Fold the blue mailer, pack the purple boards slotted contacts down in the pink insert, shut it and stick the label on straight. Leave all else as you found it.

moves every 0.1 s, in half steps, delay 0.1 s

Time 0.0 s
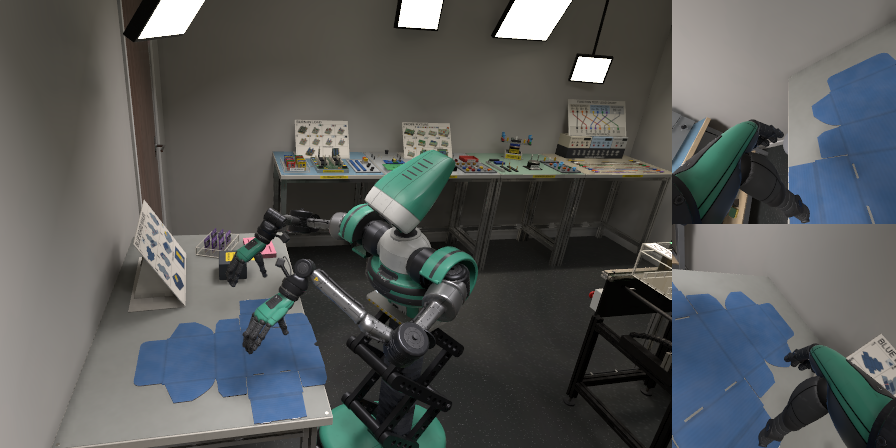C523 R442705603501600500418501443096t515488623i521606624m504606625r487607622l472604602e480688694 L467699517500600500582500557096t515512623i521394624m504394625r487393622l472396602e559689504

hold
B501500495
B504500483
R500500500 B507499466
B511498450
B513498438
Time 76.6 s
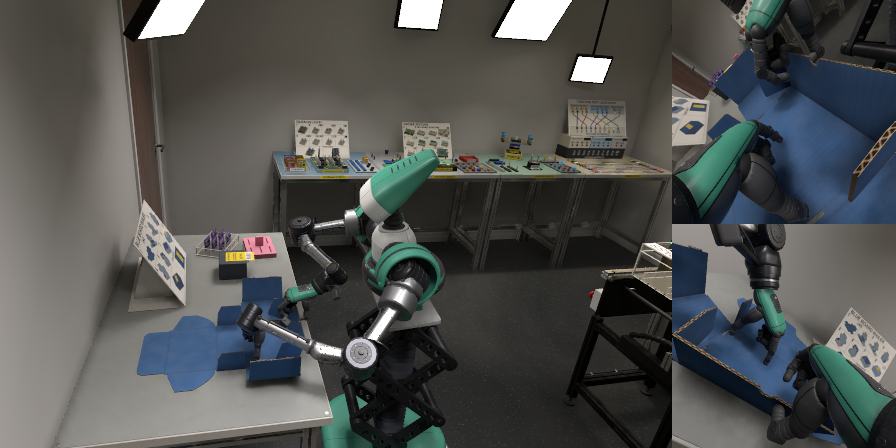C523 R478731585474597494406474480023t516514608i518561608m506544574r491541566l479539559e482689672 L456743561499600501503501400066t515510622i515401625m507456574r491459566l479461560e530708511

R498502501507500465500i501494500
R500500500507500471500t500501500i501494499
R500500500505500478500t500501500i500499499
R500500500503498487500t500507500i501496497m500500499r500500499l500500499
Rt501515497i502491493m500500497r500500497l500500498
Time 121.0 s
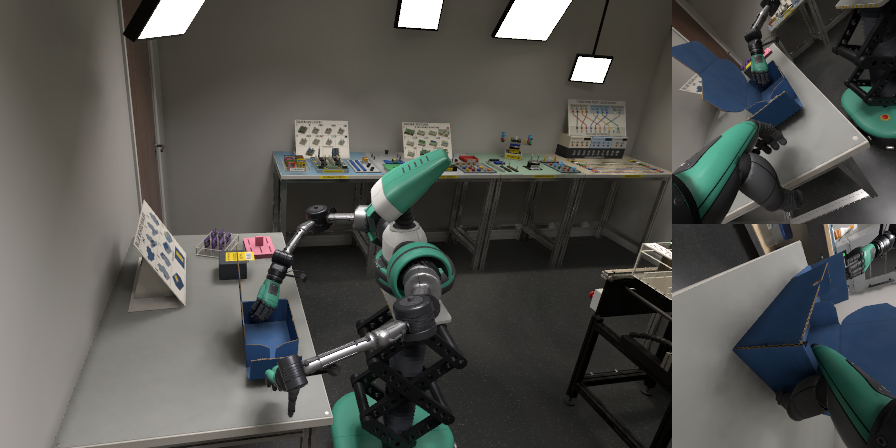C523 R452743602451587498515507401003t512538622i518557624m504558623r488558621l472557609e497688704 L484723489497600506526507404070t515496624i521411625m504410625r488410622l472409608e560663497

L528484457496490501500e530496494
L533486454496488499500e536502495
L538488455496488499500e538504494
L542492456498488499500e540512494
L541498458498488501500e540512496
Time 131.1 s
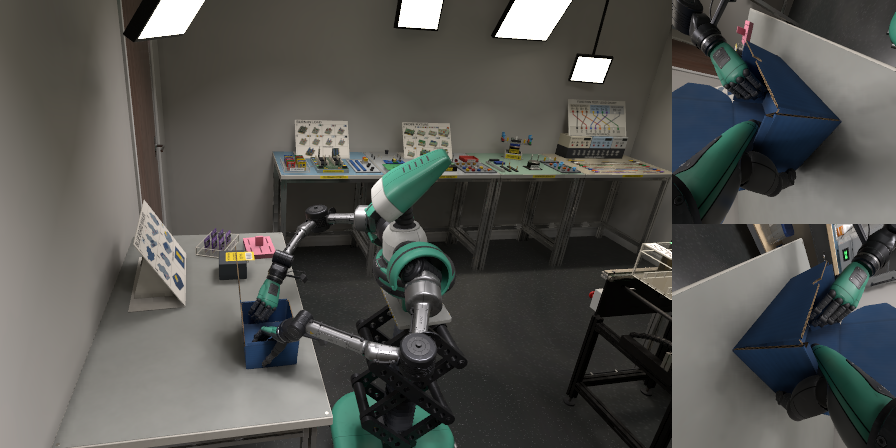C523 R451743602450587500515508401003t512538623i518556624m504558623r488558621l472557609e497688704 L462739544452586481526494404040t515466624i521411625m504411625r488421622l473430609e565693498

L497516497t500498500
L497524497
L497528497t499498500r500501500
L497528495t499500500
L497530495t501488495i500509500m500504500r500497500l500485500
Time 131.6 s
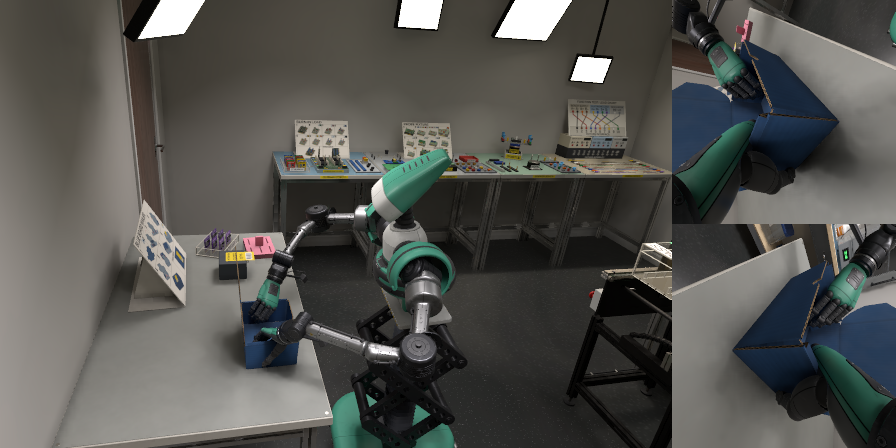C523 R451743602450587500515508401004t512538622i518557624m504558623r488558621l472557609e497688704 L462740544452586481527494404038t515465625i521413625m504411625r488420622l472430610e565694498

L497528495t503475488i500517499m500509499
L497516495t504474487i500517499
L497506495t503478490i500514499r500504499l501498499
L495498497t503484494i500509499m500501500r500503499l501499500
L495494497t503482493i499511499m500502500r500503500l501500500
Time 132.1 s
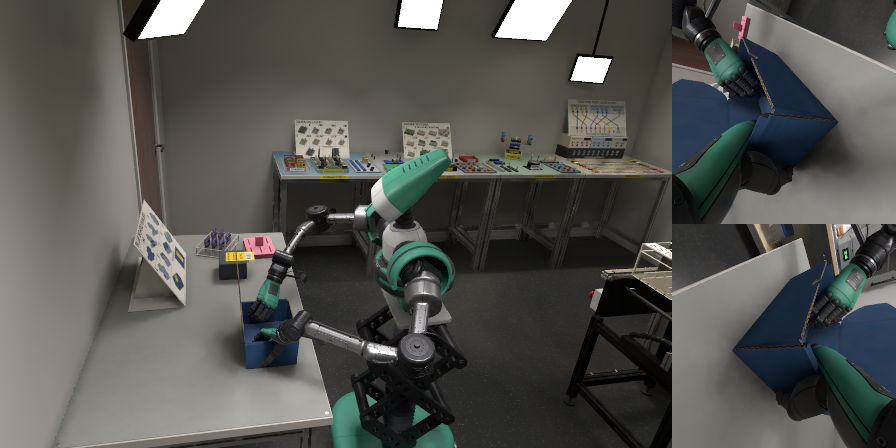C523 R451743602450587500515508401003t512538622i518556624m504558623r488558621l472557609e497688704 L463740544455587479528491404028t514460623i522417625m504417625r488420621l473416609e565694498

Lt505472486i499518498m500506500l500501500
Lt505469483i499520497m500507499l500501500
L496506499t505468483i499522497m501507499r500504500
L496512499t505467482m500507498l500501500
L496516499i498521496m500506499l500501500
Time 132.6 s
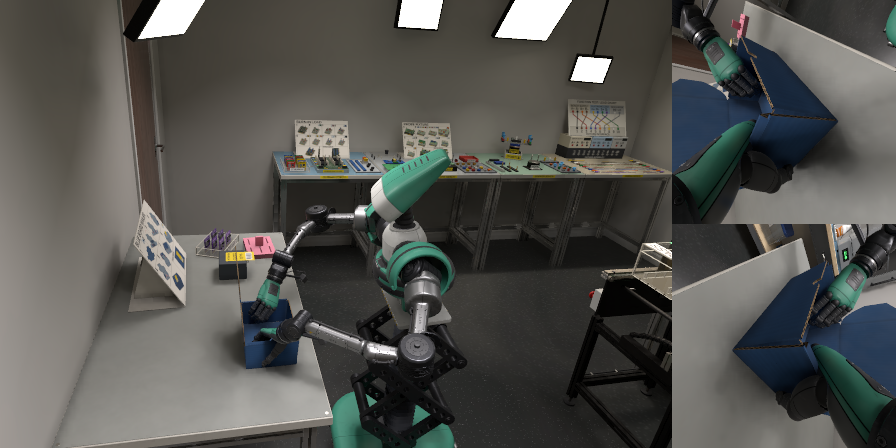C523 R451743602450587500515508401004t512538623i518556624m504558623r488558621l472557609e497688704 L463740544454586478528491405025t515459623i522419626m504420625r488422622l473416610e565694498

L496520499506504500500r500499500
Lr500498500l500501500
L498520499
L496520499t506467482r500501500
Lr500504499
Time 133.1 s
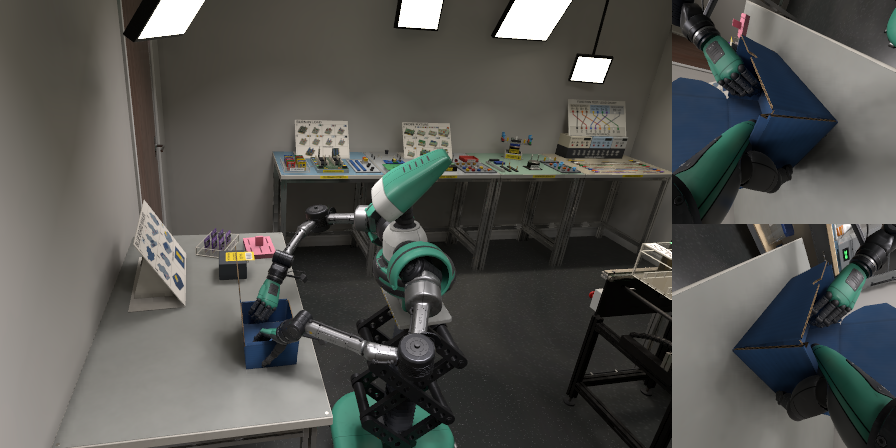C523 R451743602450587500515508401004t512538622i518556624m504558623r488558621l472557609e497688703 L463740544455586478529491405023t514459623i521420625m504421624r488422622l473418610e565694498

hold
Lr500499500l500501500
L496522499
L496528499t506469483i499517497r500497500
L496522499t503484494i500508499m500501500r500499500
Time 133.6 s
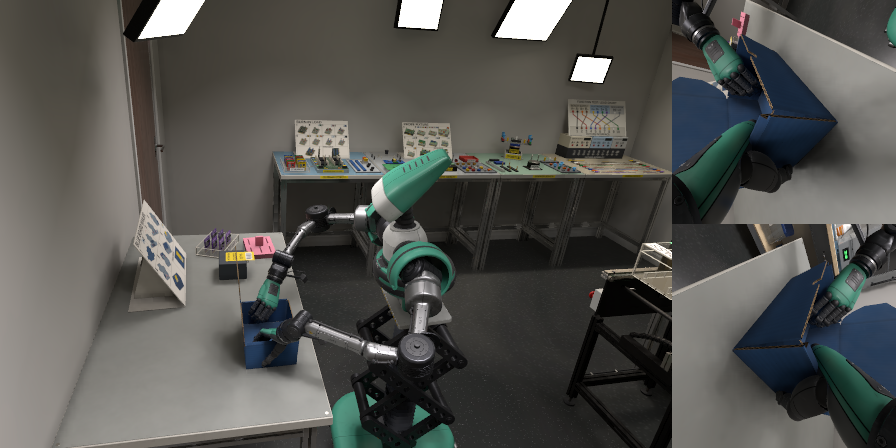C523 R452743602450587500515508401004t512538622i518557624m504558623r488558621l472557609e497688703 L463740544455586477529490405021t514459623i521423625m504423624r488422621l473419610e565695498

L496510499t500501500i500499500m500499500r500502500l500499500
L496500499i500498500m500498500r500501500l500498500
L496494499t501503500i500499500m500499501
L496494499t503489496i500510499m500504500r500504500l500505500
Lt504475489i500519497m500509499l500507500
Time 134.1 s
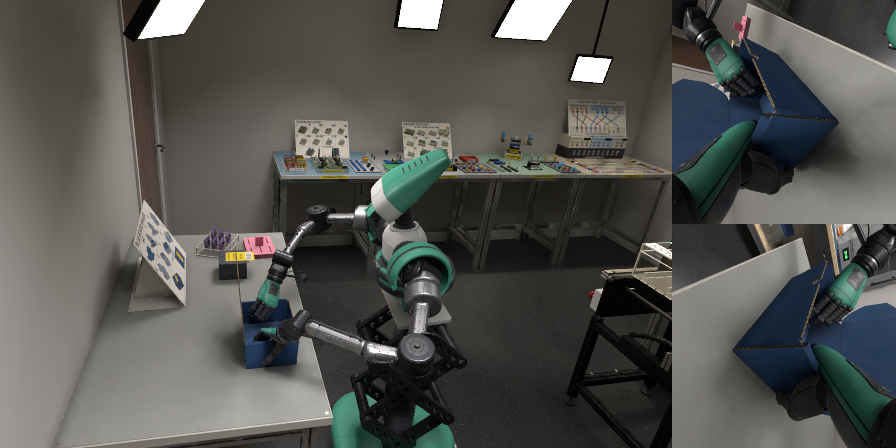C523 R451743602450587500515508401003t512538622i518557624m504558623r488558621l472557609e497688704 L463739544454586479528492404028t514462624i521419625m504420625r488423621l473418610e565694498

Lt505466482i499524496m501511498
Li499519496
L496506501t504468482i499517496m500507498r500501500l500502500
L497512503t504468482i500517496r500502500l500502500
L497518503
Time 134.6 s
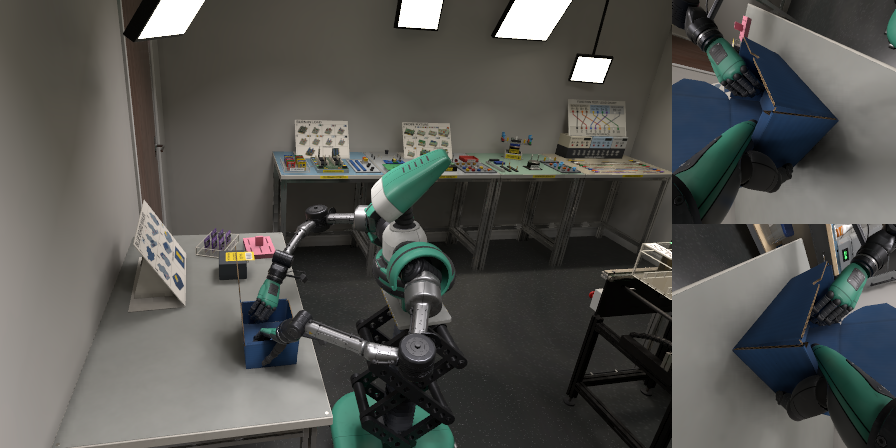C523 R451743602450587500515508401004t512538623i518556624m504557623r488558621l472557609e497688704 L463740543454586479528492404014t515458622i521428625m504428624r488428621l472426610e565694498

L497522503i499516496
L497524503
Li499514496
Lt506469483i500515496
Lm501504499
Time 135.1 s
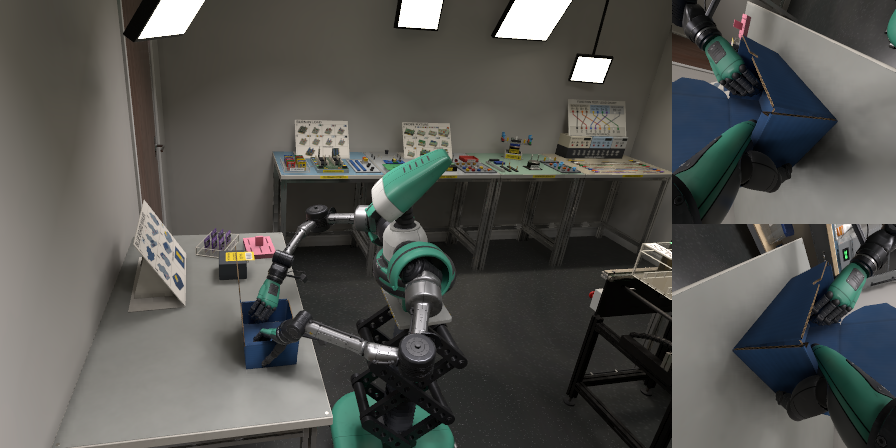C523 R451743602450587500515508401004t512538623i518556624m504557623r488558621l472557609e497688704 L463740543455587478529491405012t514457622i521430625m504430624r488429621l472426610e565694498

hold
hold
L497528503
L497530503t504476488i499511497m500503499
L497520503t501491497i500503499m500501500
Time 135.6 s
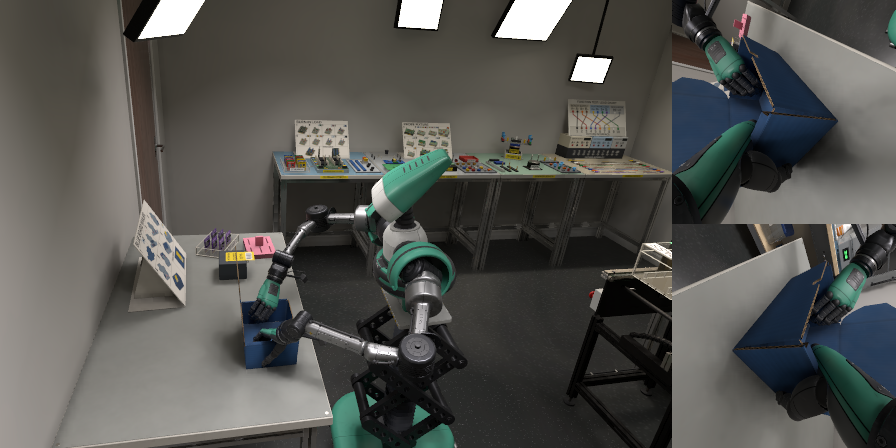C523 R451743602450587500515508401004t512538623i518556624m504558623r488558621l472557609e497688704 L463740543454586478529491405011t514457622i521431625m505431624r488429621l472426610e565694498

L497508503t500501500i500499500m500499500r500499500l500499500
L494500502i500498500m500498500r500498500l500498500
L494496502t502499499i500501500m500499501r500502500l500502500
Lt503483493i499510498m500504500r500505500l500506500
Lt504470485i499519495m500508498
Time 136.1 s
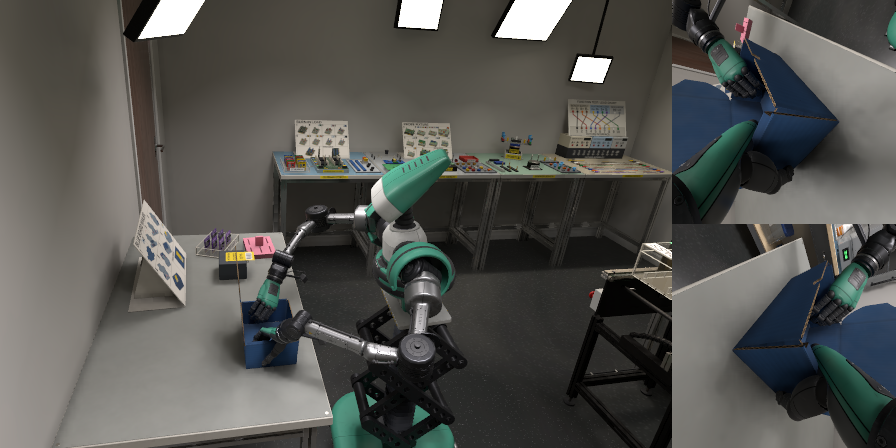C523 R451743602450587499515508401003t512538622i518557624m504558623r488558621l472557609e497688704 L463739544454586480527493404016t515461623i521429625m504429624r488430621l472428610e565694498

Lt503474488i499515496m500507498
Li500511497m500504499
L497508503t503474486i500512496m500503499e501494498
L497516503t504471484i500514496m500505499
L497520503t504469482i499515495
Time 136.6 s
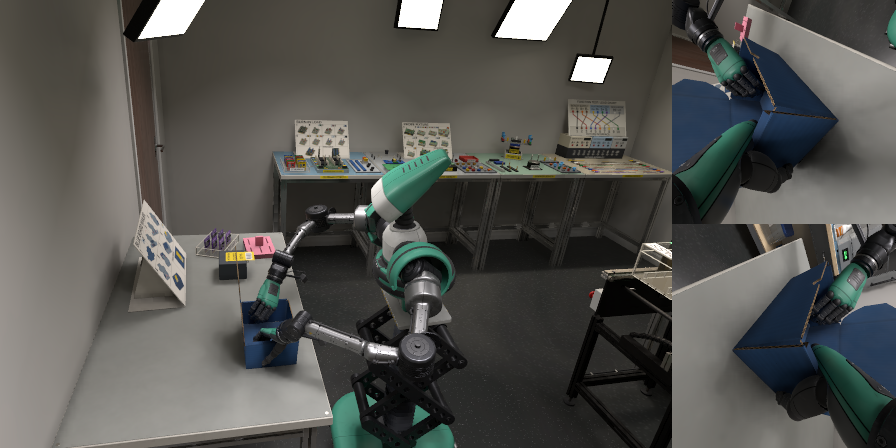C523 R451743602450587500515508401004t512538623i518556624m504557623r488558621l472557609e497688704 L462740543454586480528492404009t515458622i521434624m504434624r488433621l472431610e565693498

L497524503t504470483
Li499513496
Lt505470483i499513495m500504498
hold
hold
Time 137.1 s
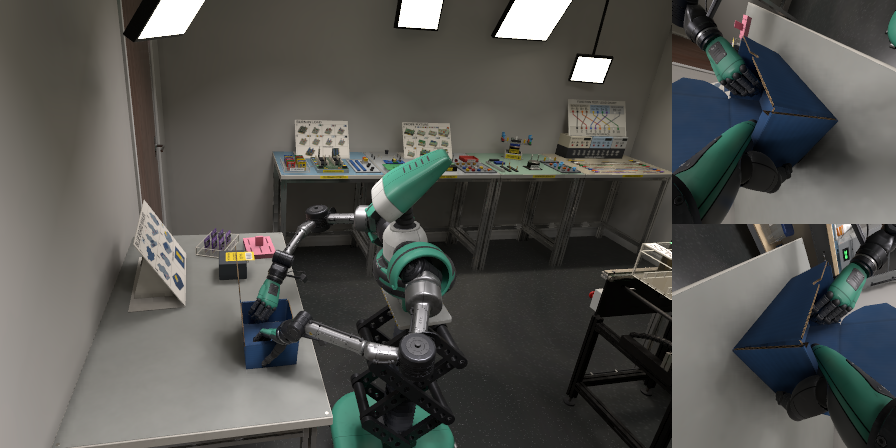C523 R451743602450587500515508401004t512538623i518556624m504557623r488558621l472557609e497688704 L463740543454587479529492405007t514457622i520436624m504435623r488433621l472431610e565694498

L497524503t505475487i500510497m500502500
L497526503t504478489i500508498m500501500
L497530503t504480491i500507498m500499500
L497534503t504482492i500506498
L496538501t503483492i500505498
L496542501t503484493i500505499
L496544501i500504499
L496546501t504484494
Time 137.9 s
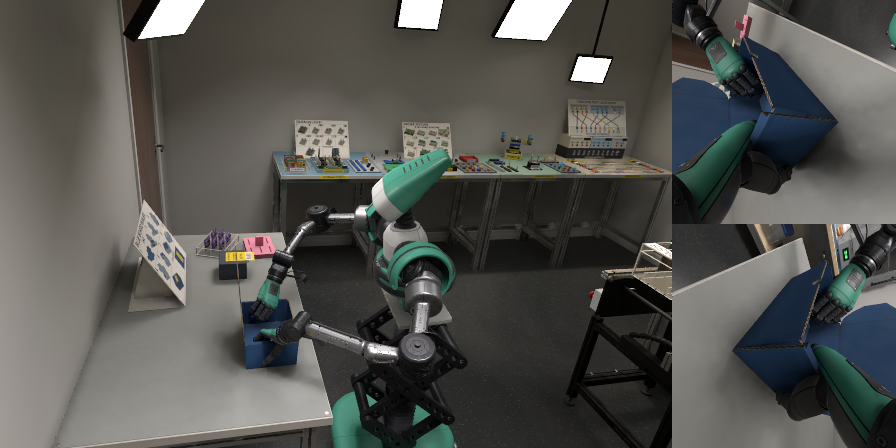C523 R452743602450587500514508401004t512538622i518556624m504558623r488558621l472557609e497688703 L463740544455587479529492404008t513459622i520437624m504434623r488433621l472431610e565694498

L496548499t504484494m500499501
L496548499i500501500
Lt504484494
hold
hold
R495504503 L496516499t506475488i500506498m500503499
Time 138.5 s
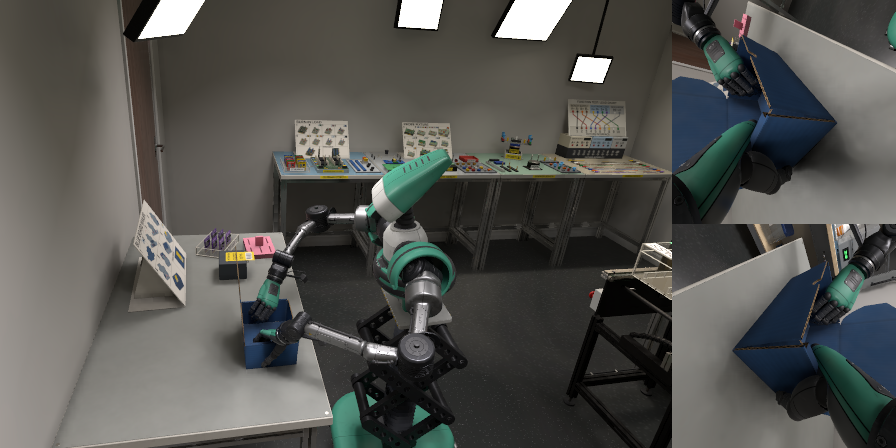C523 R452743602450587500514508401004t512538622i518556624m504558624r488558621l472557609e496688703 L463741544455587479529492405009t513460623i520439623m504433624r488433621l472431610e564694498

R495488503t506525489i502486495m501495498l501499500 L496492499t507470484i500509497m500504498
R495484503t502509497i501495498m500498499r500499500 L496488499t505481491i500504498m500502499r500499500l500499500
Rt499500500i499500500m500501500r500501500l500501500 Lt502504499i500496500m500495501r500496500l500496500
Rt499499500i499501500 L503494503t501520502i500491501m500492502r500494500l500494500
Rt500499500i499502500m500502500r500502500l499502500 Lt501523503i501491502m500493502
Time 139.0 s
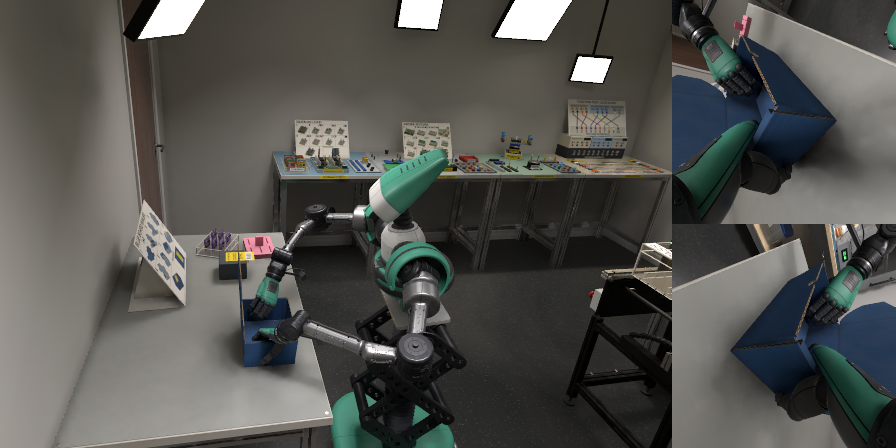C523 R451740602450586499515508401007t512536623i518558624m504559624r488559621l472558609e497687705 L462739544454586480527492404014t515462622i520434624m504431624r488430621l472428610e565693498

Rt500499500i500502500m500502500r500503500l499503500 Lt500519502
Rt500494500i500506500m500506500r500506500l500507500 Lt500507501
Rt502485500i501514500m500512501r500511500l500512500
Ri502512501m500510501r500510501
Rt502492501i503507501l500510500
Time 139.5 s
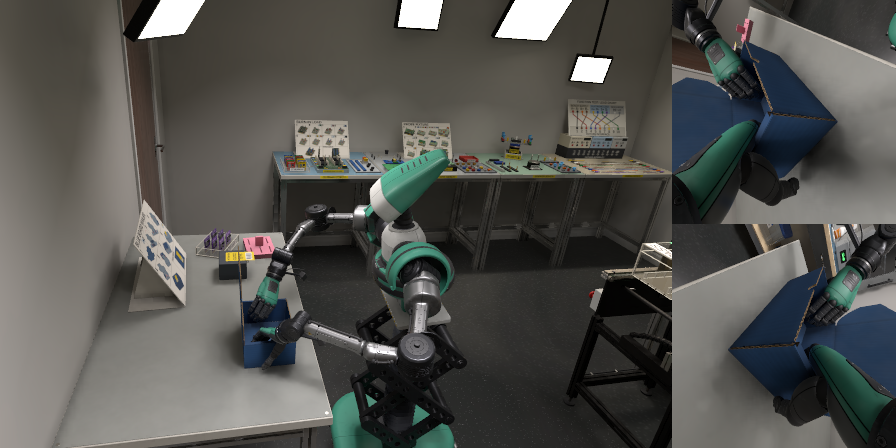C523 R451740602450586498515507401027t513526623i518568625m504568624r488568621l472568609e497687705 L462739544453586481527493404037t515479625i521428626m504428625r488427621l472425610e565693498

Rt501498501
Rt501500501m500501500r500501500
R500498500 L502498499
R510478499 L509478504
R522450498 L519452509
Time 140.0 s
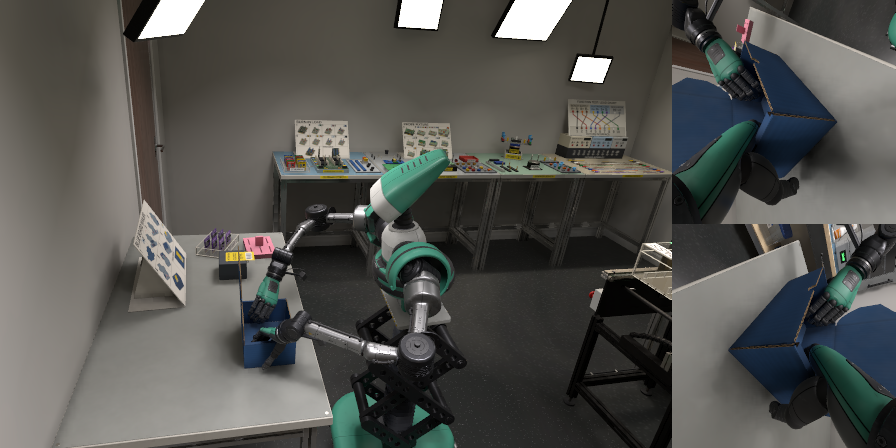C523 R451740602450586498515507401036t515521625i521572625m504572625r488572622l472575609e497687705 L462739544453586481527493404036t515479625i521428626m504428625r488427621l472425610e565693498

R535418501e500460515 L532420512
R540396512e504448522 L541400508
R536388534 L547394490
R528398559 L547402467501498498500
R511426590 L536422433512492491500
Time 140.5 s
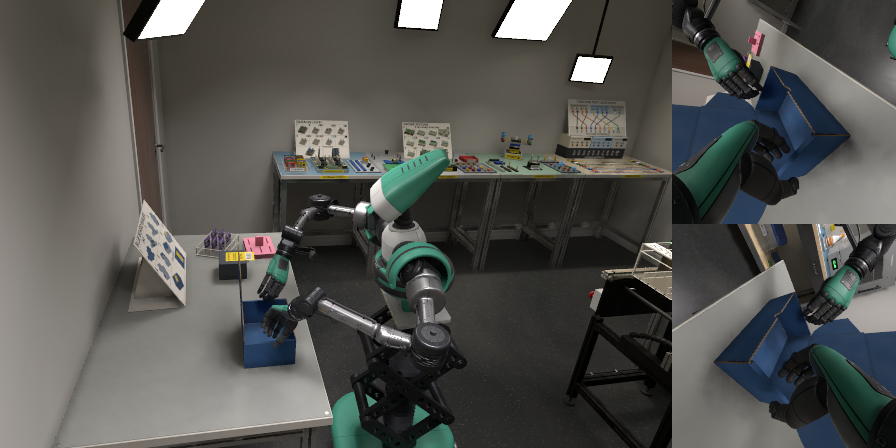C523 R460715608449586498515507401036t515521625i521572625m504572625r488573622l472575609e500676713 L473715543453586481527493404036t515479625i521428626m504428625r488427621l472425610e574679494

R497452613 L524442405524484481500
R486478626 L509462386533478475500
R482494629e575498579 L498476376535476474500
R482504629e579498572 L493486372534476472500
R480502629500498500500e584500567 L493490372534476472500
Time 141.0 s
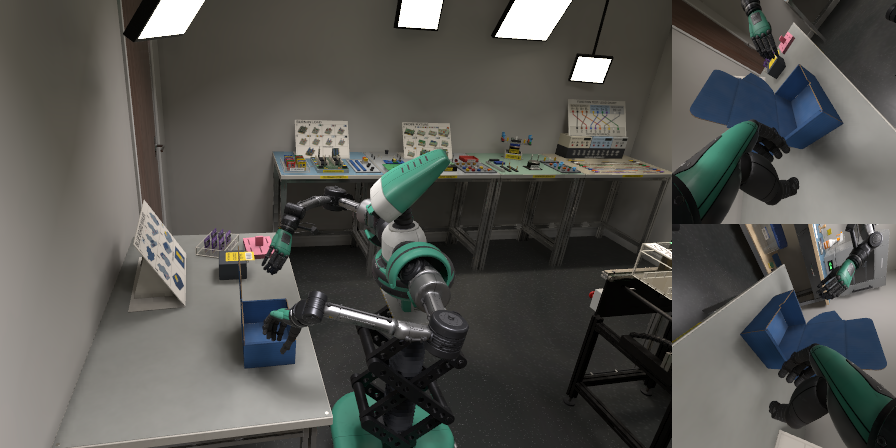C523 R458708635449586498515506401036t515521625i521572625m504572625r488573622l472575609e513675731 L476705519470595496542509410036t515479625i521428626m504428625r488427621l472425610e580672494

R480502629e581500555 L493492372534476472500
R481504631498498501500e581498547 L494492382533476475500
R481504631498498501500 L495496425520484482500
R481502631498496501500
R481502631
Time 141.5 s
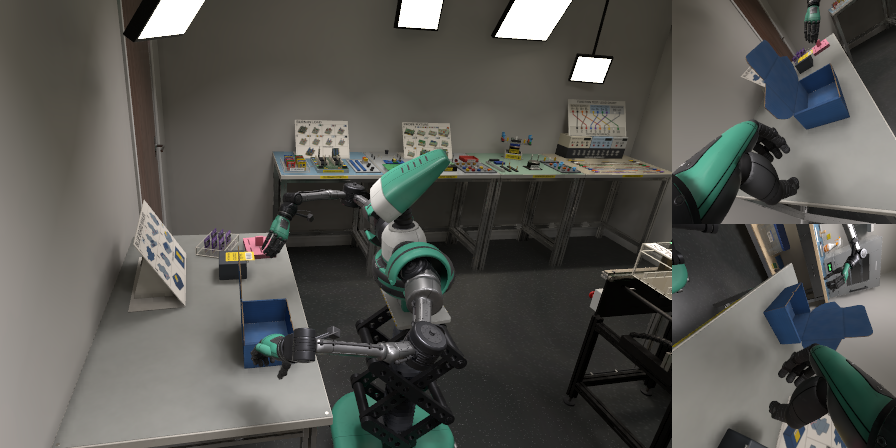C523 R453709667448586495518505402036t515521625i521572625m504572625r488573622l472575609e534674744 L476703494487598517559522422036t515479625i521428626m504428625r488427621l472425610e568682495

R481502631498498501500
R482502629498498501500
R482502627498498501500 L499502498500500500500
R480502627498498501500
R480502629498496501500
